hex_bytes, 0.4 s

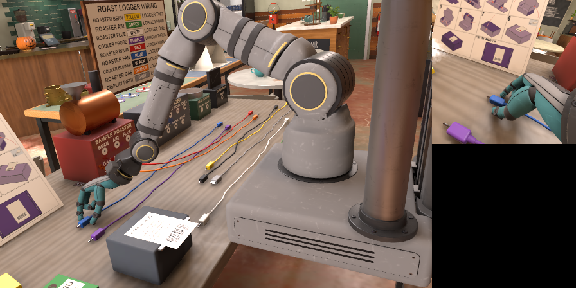R -341 435 679, -26 82 -51, -89 0 45, 15, tips 12 20 105, 13 58 106, 5 37 62. Base. Camera 448, -3 37 93, 100 8 0

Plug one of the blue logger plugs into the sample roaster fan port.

7F97FE810800800800EE480284B8008027B7800800800800800800800
